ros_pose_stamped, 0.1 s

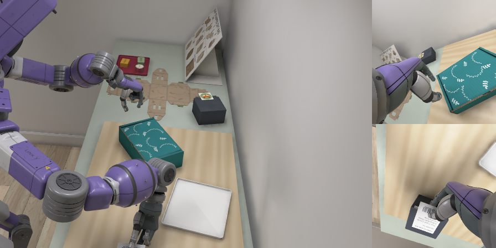R 370 -493 94, -62 -72 -31, 20 23 -95, 3, tips 15 35 125, 24 52 126, 6 54 126, -10 40 66. L 542 53 179, 4 0 -100, -99 -14 -4, 22, tips 15 -21 125, 15 -73 126, 6 -43 74, -10 -40 66. Base. Camera 129 -1167 1038, 38 72 -58, 91 -40 10
right_pose: {position: {x: 0.3696, y: -0.4933, z: 0.0939}, orientation: {x: -0.283, y: -0.758, z: 0.551, w: 0.204}}
right_gripper: {position: 0.0031}
right_thumb: {thumb_x: 0.0153, thumb_y: 0.0346, thumb_z: 0.1250}
right_index: {index_x: 0.0240, index_y: 0.0519, index_z: 0.1261}
right_middle: {middle_x: 0.0061, middle_y: 0.0535, middle_z: 0.1257}
right_ring: {ring_x: -0.0099, ring_y: 0.0398, ring_z: 0.0658}
left_pose: {position: {x: 0.5421, y: 0.0534, z: 0.1786}, orientation: {x: -0.755, y: 0.655, z: -0.012, w: 0.013}}
left_gripper: {position: 0.0218}
left_thumb: {thumb_x: 0.0151, thumb_y: -0.0211, thumb_z: 0.1245}
left_index: {index_x: 0.0151, index_y: -0.0725, index_z: 0.1256}
left_middle: {middle_x: 0.0062, middle_y: -0.0433, middle_z: 0.0740}
left_ring: {ring_x: -0.0101, ring_y: -0.0403, ring_z: 0.0661}
base: {forward: 0.0000, left: 0.0000, turn_left: 0.000}

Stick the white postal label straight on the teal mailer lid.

right_pose: {position: {x: 0.3696, y: -0.4932, z: 0.0939}, orientation: {x: -0.283, y: -0.758, z: 0.551, w: 0.204}}
right_gripper: {position: 0.0002}
right_thumb: {thumb_x: 0.0153, thumb_y: 0.0416, thumb_z: 0.1240}
right_index: {index_x: 0.0238, index_y: 0.0507, index_z: 0.1258}
right_middle: {middle_x: 0.0061, middle_y: 0.0499, middle_z: 0.1256}
right_ring: {ring_x: -0.0099, ring_y: 0.0398, ring_z: 0.0659}
left_pose: {position: {x: 0.5422, y: 0.0535, z: 0.1786}, orientation: {x: -0.755, y: 0.655, z: -0.012, w: 0.013}}
left_gripper: {position: 0.0216}
left_thumb: {thumb_x: 0.0149, thumb_y: -0.0208, thumb_z: 0.1244}
left_index: {index_x: 0.0152, index_y: -0.0727, index_z: 0.1251}
left_middle: {middle_x: 0.0061, middle_y: -0.0435, middle_z: 0.0738}
left_ring: {ring_x: -0.0101, ring_y: -0.0404, ring_z: 0.0664}
base: {forward: -0.0001, left: 0.0000, turn_left: 0.000}
